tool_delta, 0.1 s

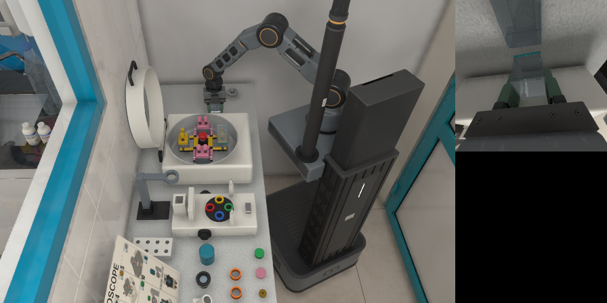R -61 1145 1271, 2 98 -20, 100 0 8, 44. Base. Camera 1228, 0 75 67, 100 0 0

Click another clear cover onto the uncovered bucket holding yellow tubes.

R488500448500500500490 B500500500
